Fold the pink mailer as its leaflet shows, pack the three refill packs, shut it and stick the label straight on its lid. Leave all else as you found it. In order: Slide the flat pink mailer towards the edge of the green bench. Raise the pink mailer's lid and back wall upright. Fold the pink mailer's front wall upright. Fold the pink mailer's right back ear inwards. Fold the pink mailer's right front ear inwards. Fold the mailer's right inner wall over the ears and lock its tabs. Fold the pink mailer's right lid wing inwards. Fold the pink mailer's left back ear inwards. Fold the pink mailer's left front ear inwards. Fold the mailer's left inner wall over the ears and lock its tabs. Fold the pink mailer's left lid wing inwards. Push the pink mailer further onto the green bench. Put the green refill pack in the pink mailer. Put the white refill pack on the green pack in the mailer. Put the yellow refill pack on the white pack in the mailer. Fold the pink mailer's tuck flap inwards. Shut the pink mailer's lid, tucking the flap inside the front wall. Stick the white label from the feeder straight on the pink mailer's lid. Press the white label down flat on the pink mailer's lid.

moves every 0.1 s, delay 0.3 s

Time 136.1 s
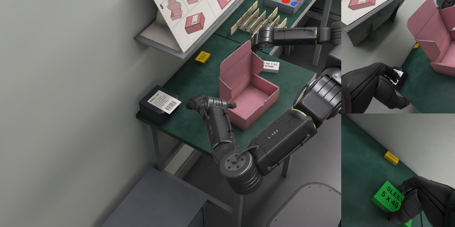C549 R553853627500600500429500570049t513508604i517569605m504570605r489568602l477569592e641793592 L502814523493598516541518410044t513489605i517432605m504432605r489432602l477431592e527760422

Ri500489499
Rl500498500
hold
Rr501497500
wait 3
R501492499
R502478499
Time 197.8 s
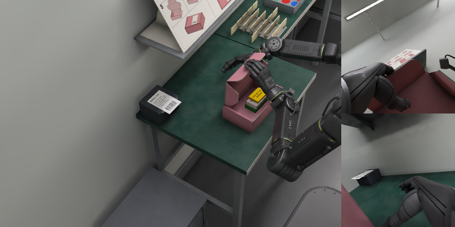C549 R539842595449557436420496560080t513489603i518589604m503590605r489590602l477587586e645802576 L552808568436520574513598485053t513493604i518428605m503428605r490427602l478421590e567807459

L515484490489498491500l499503501
L509474498485500487500
L503460507480503482500e495497513
L500452512477505479500l499499499e485492528
L499455516475507478500e480487542
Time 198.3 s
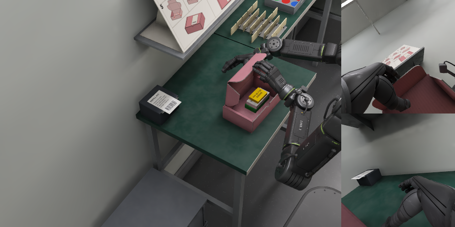C549 R539842595449557436420496560080t513489603i518589604m503590605r489590602l477587586e645802576 L560805561436538567526593473053t513493604i518428605m503428605r490427602l478428592e572810452

L497467520476508479500e484486548
L491482524477507481500l500499499e486483549
L483494529479505483500
L475503535480504485500l500499499
L474506533484503487500
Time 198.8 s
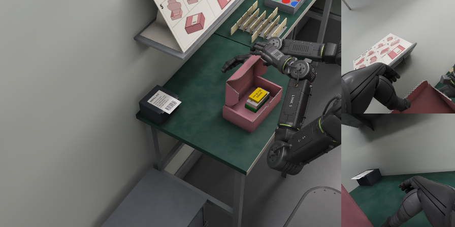C549 R539842595449557436420496560080t513489603i518589604m503590605r489590602l477587586e645802576 L559790567457574552547567443053t513493604i518428605m503428605r490427602l477430593e568807464

L482504521490502492500
L492502508
L499500500499500499500
hold
hold
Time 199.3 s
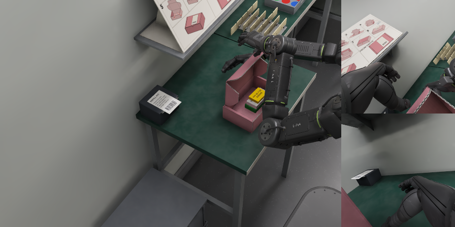C549 R539842595449557436420497560080t513489603i518589604m503590605r489590602l477587586e645802576 L551791579475591534554542427053t513493604i518428605m503428605r490427602l478432593e563798482

Le490493499
L500500500e472480496
Le457465494
Le452455494
Le454448496
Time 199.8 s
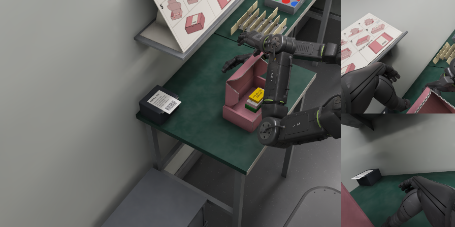C549 R539842595449557436420496560080t513489603i518589604m503590605r489590602l477587586e645803576 L551791579476591533554541427053t513493604i518428605m503428605r490427602l478432593e562797482

Le459444499
Le464440501
Le470438504
Le478443505
L500499498
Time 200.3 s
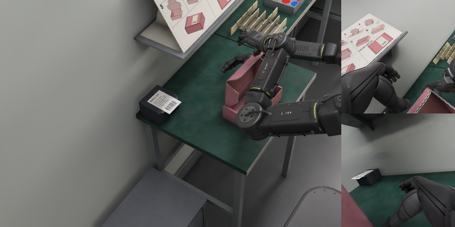C549 R539842595449557436420496560080t513489603i518589604m503590605r489590602l477587586e645802576 L551791580475591533554542427053t513493604i518428605m503428605r490427602l478432593e544779480

Le494479502
hold
hold
hold
R501499498500499500500 L501501499
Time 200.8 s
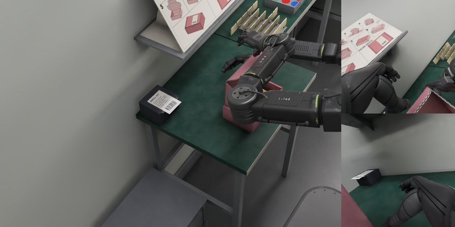C549 R539842595449557436420496560080t513489603i518589604m503590605r489590602l477587586e645802576 L551791579475591533555541427053t513493604i518428605m503428605r490427602l478432593e535760482

R503499493500496500500 L502507499499500499500
R504499488500493500500 L504515498497500498500
R504499489500493500500 L508520494496500497500
R502499493500495500500 L512522491495500496500
L518521486495500496500
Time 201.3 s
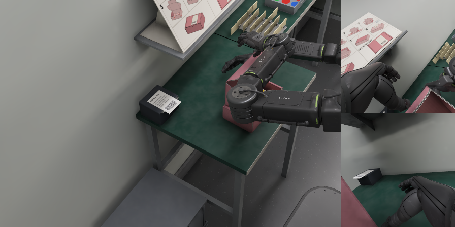C549 R539842594450557435419496559080t513489603i518589604m503590605r489590602l477587586e645803576 L551792579476592532555540427053t513493604i518428605m503428605r490427602l478432593e535759482

L522522482494501496500
L523522481494500496500t500502500e503510498
L522523482494500496500e503509499
L520524483494500495500e503508500
L519523485494500495500t500503500e502505501
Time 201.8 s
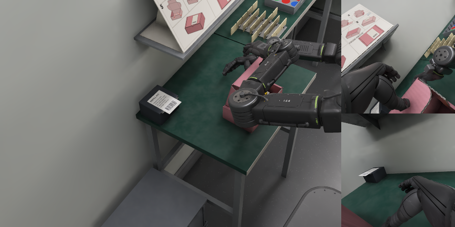C549 R540842592454557432416497554080t513490603i518589604m503590605r489590602l477587586e644802576 L556801575481595526556532424052t512492604i518428605m503428605r490427602l478432593e537764482

L513516489495500497500t500503500e501501502
L507509494t500503500
hold
R501499499 Lt501503500
hold
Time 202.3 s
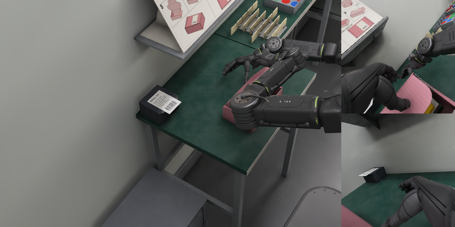C549 R540842592454557432416497554080t513490603i518589604m503590605r489590602l477587586e644802576 L565811568487598517558522422053t512493604i518428605m503428605r490427602l478432593e538767482

L500497499
L499487500t500501500e495482504
L498476501e492468507
L498475502t500500501e492464508
L500483501e495473506
L504501496t500499500e498485504
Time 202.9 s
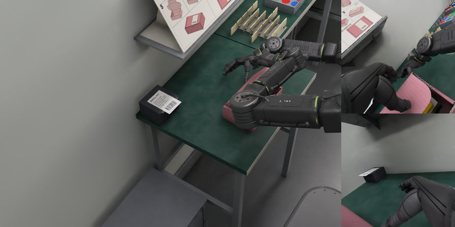C549 R540842592454557432416497554080t513490603i518589604m503590605r489590602l477587586e644802576 L565810568487598517558521421055t513495604i518428605m503428605r490427602l478432593e537765482

L509515492e501492506
L513524488e502497506
L515527487e503497508
L515528487e504499509
L513530489501500500500e505506507
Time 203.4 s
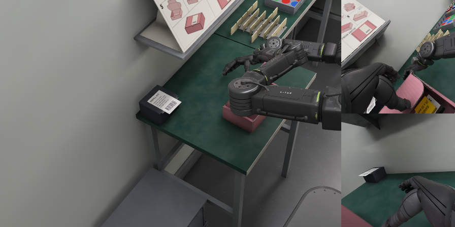C549 R540842592454557432416497554080t513490603i518589604m503590605r489590602l477587586e644802576 L565805568487598517558521421054t513494605i518428605m503428605r490427602l478432593e535755485

R502499498 L508530492504500502500e506515504
L504529495507500505500
R502499497 L499525499510500507500t500498500i499501500
L495521503510500507500r500502500l499495498
L490516507506500504500t500490500i500505500m500502500r500506500l499500498
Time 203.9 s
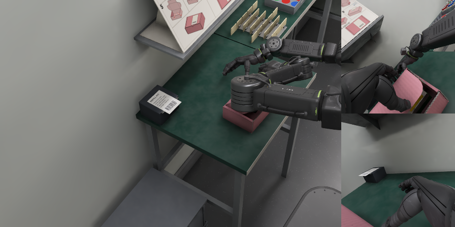C549 R540842592454557432416497554080t513490603i518589604m503590605r489590602l477587586e645802576 L571818563487597518558523422055t513495604i518427605m503428605r490427602l478432593e537756488

Rt500497499 L488513509501500501500
L489508508498500499500
Rt501496499
Rt501495498 Lm500501500
hold
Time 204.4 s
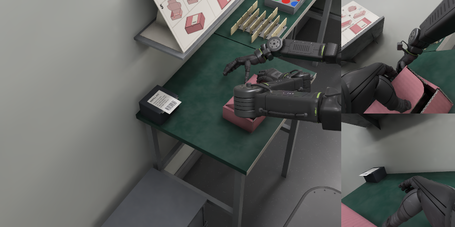C549 R541842591454557432416497554080t512492604i518589604m503590605r489590602l477587586e645803576 L569826565480594528556534425055t513495604i518428605m503429605r490432602l478432592e539763488

Lt500494500
Rt501494498 Lt500496500i500502500
Rt501493498 L500502499499500500500t500498500i500501500m500499500
L501508498496500498500t500499500e501499503
Rt501492497 L503513496493500495500i499501500e501499503
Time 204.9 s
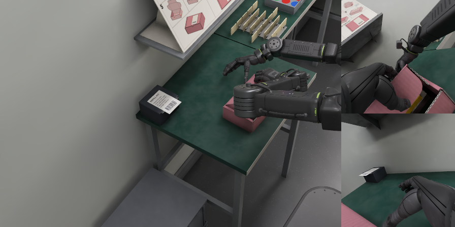C549 R540842591454557432416497554080t512492604i518589604m503590605r489590602l477587586e645803576 L567828566481595526556533424052t513493604i518429605m503430605r490433602l477432591e539763488

L506514490491500493500t500499500i499501500e500498501
Rt501492497 L509512485489500491500t499497500
L510513483486500490500t499491500i500504500m500502500
R501499499 L511514485485500489500t499489500m500504500
Rt500503501 L508515490488500491500i500505500r500501500l500501500
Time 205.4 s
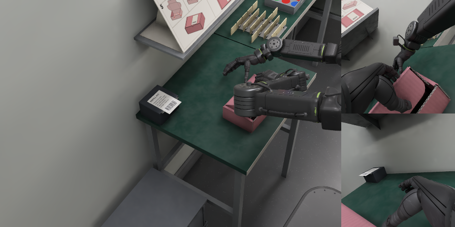C549 R540842591454557432416497554080t513491604i518589604m503590605r489590602l477587586e645803576 L568831565485597521557526422057t514497604i517427605m503427605r490433602l477432591e540763489

Rt499505502 L506514494492500493500t500491500i500506501m500506500r500502500
Li500505500m500506500r500503500l500503500
L502504498498500498500t500507500i500496500m500499500r500494500l500494500
Lt500510500i501494500
L501501499499500500500t500510500i501493500m500497501l500494500
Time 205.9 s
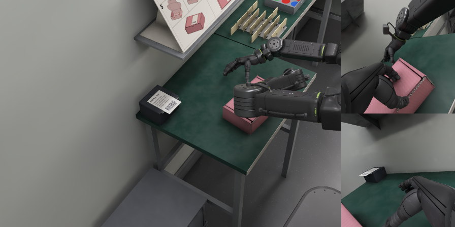C549 R541842591454557432416497554080t513487602i518589604m503590605r489590602l477587586e645803576 L572837560497600504559505420044t513487604i517432605m503429605r490434602l477432591e539763488

Lt500503500i501493500m500497501
hold
Li500497500
L500500499500500500500t500499500i500499500m500496501
hold
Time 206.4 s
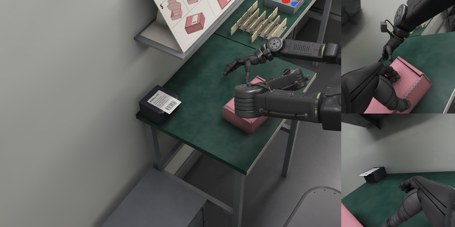C549 R541842591454557432416497554080t512489603i518589604m503590605r489590602l477587586e645802576 L573837559499600502560502420054t512495604i518427605m503429605r490428602l477426591e540763488

Li500501500
Li500503500m500496501
Lm500495501
hold
L500502501
Lm500495501
hold
L501502500
Lm500494501
Li499500500
hold
Lm501493502e501508496
L501502500499501499500e502521487
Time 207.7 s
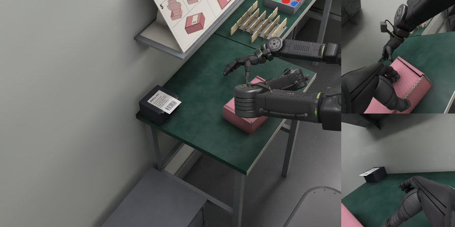C549 R541842591454557432416497554080t512489603i518589604m503590605r489590602l477587586e645802576 L572837559498600502560503420053t513494604i518428605m503429605r490428602l477426592e540763488

Le505534479
Le509542475
Li501500500e513544474
Le515541477
L499503499m501496501
Lm501497501
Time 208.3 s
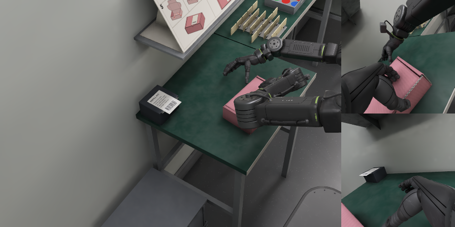C549 R541842591454557432416497554080t512489603i518589604m503590605r489590602l477587586e645802576 L573837559499600502559502419054t513494604i517428605m503426606r490428602l477426592e541772483

hold
Lm500498501
L500503500
hold
R502497502501502499500 L501498496501501501500t500495500i500506500m500504500r500505500l500506500
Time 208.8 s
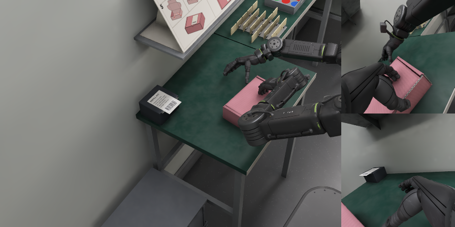C549 R541842591454557432416497554080t512489603i518589604m503590605r489590602l477587586e645803576 L573837559499600502559502419054t513494604i518428605m504426606r490428602l477426592e544782477

R506492507504505498500 L504489489505504503500t500489500i500511500m500510500r500510500l500511500
R511482512508506496500 L500478480510505507500t500488500i500512500m500512500r500512500l500512500
R517467513511504494500 L490470471516502512500t500489500i500510500m500512500r500510500l500505500
R520456511513501494500 L474467462521497516500t500497500i500505500m500506500l500505500
R523453506513498494500 L458468453524494518500t500497500i500503500m500505500
R526455498512496494500 L446470447525493518500t500497499m500502499e487484421
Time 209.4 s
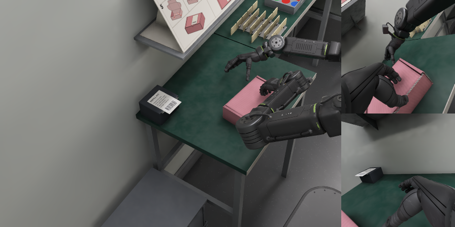C549 R542840594453561436418496557080t512489603i518589604m503590605r489590602l477587586e649803577 L573834557496600507556508418036t513485605i518438605m504435606r490437602l477436592e543782474

R531456490512494494500 L441475445524495517500t501484496i499508498m500505498e492477417
R533459484512493495500 L440479446522497516500t500498500i500501500m500501500e498472420
R533465482512493495500 L440483448520498515500t501490497i500506498m500504499e504471425
R522474479513490495500 L442488455517498514500t499507502i500496501m500499501
R504484474516484494500 L445493468514496513500
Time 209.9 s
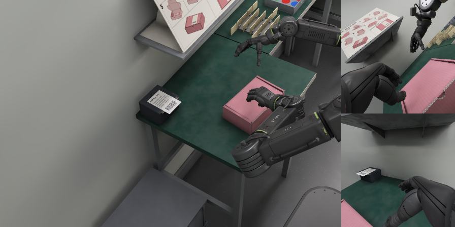C549 R554820596461577450416493554080t512489603i518589604m503590605r489590602l477587586e661799586 L553820537469587539554550432014t513472603i517447604m504444604r490443602l477441592e537777446

R491492474515482495500 L447498484512494512500
R489497482510487496500 L444501500510492511500
L440502514510491510500e495508520
L435502527509490509500e492512535
L431504539509490509500e491517550
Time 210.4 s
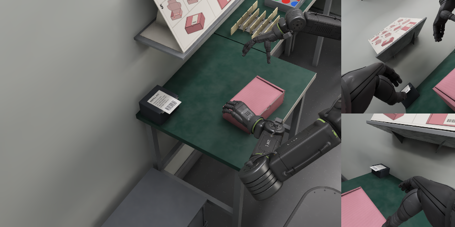C549 R559812587473588461408489539080t512489603i518589604m503590605r489590602l477587586e665795591 L530816523454570554545572447021t512477604i517444605m504444605r490443602l477441592e540769423

L427506551508489509500e494522565
L436506549507491508500e498520565
L460503533
L484500515502497502500
L498498503
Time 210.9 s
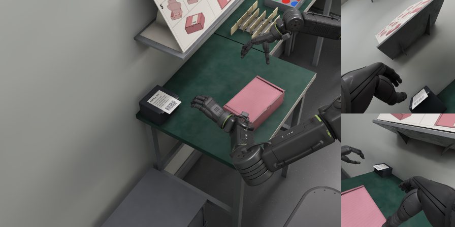C549 R558812585477590463406490533080t512489603i518589604m503590605r489590602l477587586e663794591 L501818535438555556541584463022t512478605i517443605m504444605r490443602l477441592e537774437

hold
hold
R500502500 L500501500
R500508500e498509500 L500508500e500509502
R501517499e499518500 L501516500e500518502
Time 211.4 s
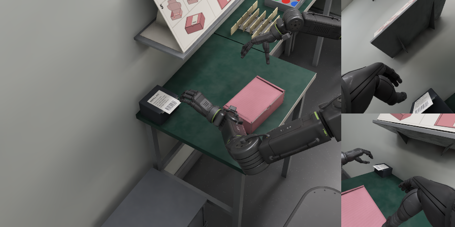C549 R558812585477590463406490533080t512489603i518589604m503590605r489590602l477587586e663794591 L491819543433550554539587468022t512478605i517443605m504444605r490443602l477441592e537777448

R501525499e499526500 L502525499e500526502
R501528499e499528499 L501528500e501529502
R500527500e499527500 L501527499e501528502
R501521500e498524501 L501521500e500524501
hold
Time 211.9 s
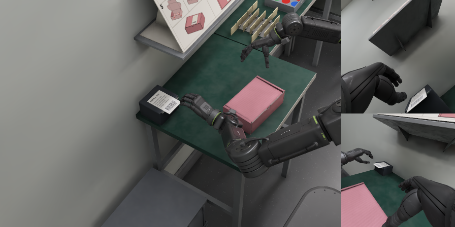C549 R558817585477590463406490533080t512489603i518589604m503590605r489590602l477587586e663799591 L491823544433550554539586468022t512478605i517443605m504444605r490443602l477441592e537782449

hold
hold
R501500499
hold
hold
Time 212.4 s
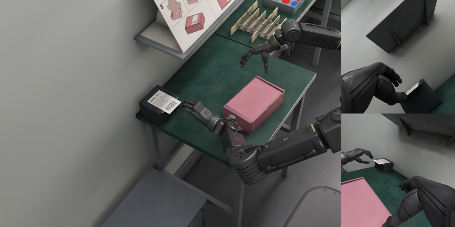C549 R558825585477590463406490533080t512489603i518589604m503590605r489590602l477587586e663807591 L491832544433550554539586468022t512478605i517443605m504444605r490443602l477441592e537790448

L490507506500499500500
L479514512
L473515517
L474510518500499500500
L478504517
L482501515
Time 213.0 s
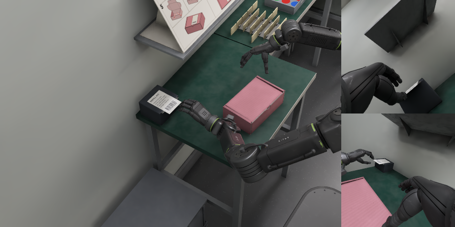C549 R558825585477590463406490533080t512489603i518589604m503590605r489590602l477587586e663807591 L488834545432550554539586469022t512478605i517443605m504444605r490443602l477441592e538792452

L488499510
hold
L499499501
hold
hold
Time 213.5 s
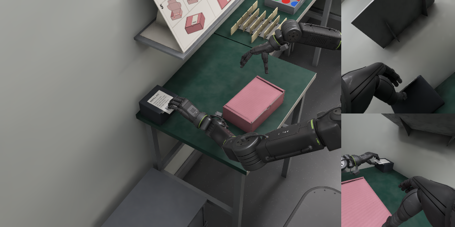C549 R558825585477590463406490533080t512489603i518589604m503590605r489590602l477587586e663807591 L478837552432550554539587469022t512478605i517443605m504444605r490443602l477441592e540794463

Lt501493500i500506500m500506500
Lt502484498i500512498m500513496
Li500513497m500514495
Li500511497m500510496
Li500508498m500506498
Lt501492498i499511496m500509496
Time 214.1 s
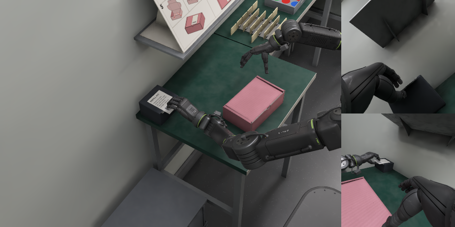C549 R558825585477590463406490533080t512489603i518589604m503590605r489590602l477587586e663807591 L478837553432550553540586469010t513472604i517449605m504450605r490443602l477441592e540794464

Lt501488496i499513494m501511494
Lt502483494i499514493m501512493
Lt502478491i500513492m502513491
Lt503473488i501511493m501514490
Lt503469484i500510494m499513489
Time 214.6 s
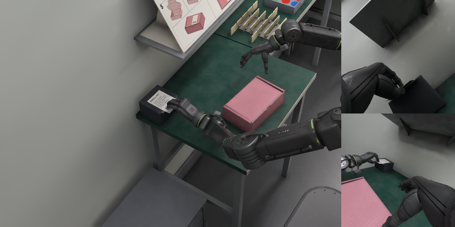C549 R558825585477590463406490533080t512489603i518589604m503590605r489590602l477587586e663807591 L478836553432550553539587469000t513468605i516460603m502458602r490443602l477441592e540793464

L501501499500500500500
Lt498493497i500500499m499501499
Lt498489495i499501499m499503498
Lt499486493i498503498m499505498
L501500499t500482491i499505498m500507497e503505499
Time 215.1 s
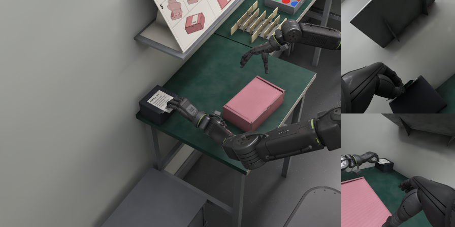C549 R558825585477590463406490533080t512489603i518589604m503590605r489590602l477587586e663807591 L478836553432550553539587469000t514467605i518460602m505458601r490443602l477441592e540793464

Lt501479489i499507497m500509496e508513496
L501500499t502475488i500509497m501511496e513519495
Le515522495
Le517522496
Le518522498
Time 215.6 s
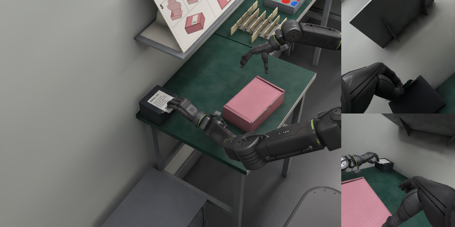C549 R558825585477590463406490533080t512489603i518589604m503590605r489590602l477587586e663807591 L478836553432550553539587469000t512466604i516458602m503457602r490443602l477441592e541795463

Lt499492497i502503497m501504496e519521500
Lt500489496m501505494e516517502
Lt500485494i501504497m501506494
Lt501482493i499507496m500509493
L501499499t501479491i498510496m500512493
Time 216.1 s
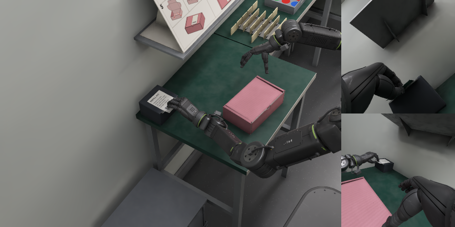C549 R558825585477590463406490533080t512489603i518589604m503590605r489590602l477587586e662807591 L478836553432550553539587469000t513466604i517458603m503457603r490443602l477441592e548804461

Lt502476489i498511496
hold
L500499499t499494498i501503499m499503500
L499494499t501491496i502504498m500505500
L499486499t502488494i502506497m500507499
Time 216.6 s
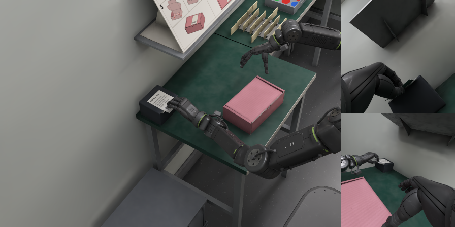C549 R558825585477590463406490533080t512489603i518589604m503590605r489590602l477587586e663807591 L478836553432550553539587469000t512466604i516458602m504457601r490443602l477441592e550807461

L499473499t503483491i500508495m501509497
L501462498t503479489i500508495m501509496
L506448495501500501500t503475487i499509495m500509494
L510439492502500503500
L518446491503501503500
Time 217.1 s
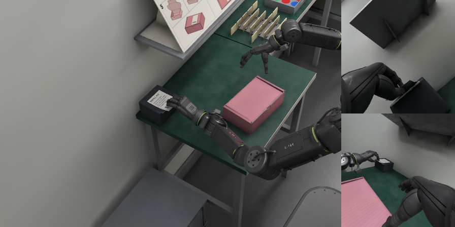C549 R558825586477590463406490533080t512489603i518589604m503590605r489590602l477587586e663807591 L477833553432550553539587469000t513467604i518459602m504459603r490443602l477441592e549806459

L527464491503501503500i497501500m500499498e498497477
L541481496502502502500i497503499m500499497
L554491502502502502500i497504499
L567495509i496509497m500506495
L575497513502502502500i495512495m501512494
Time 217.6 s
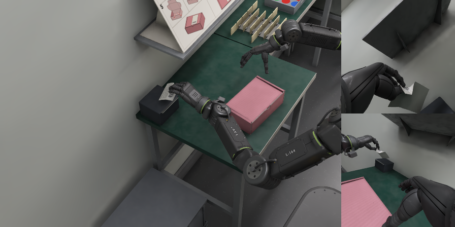C549 R558825585477590463406490533080t512489603i518589604m503590605r489590602l477587586e663807591 L482812550431547555537588471000t513462602i521460602m504458602r490443602l477441592e548805449

L578498514501502502500i496515492m501512495e521519505
L577499513501502502500e521518507
L578500512501502501500i501502498m502509498
L579502511502503501500m500512496
L581505511i500500499m500513495
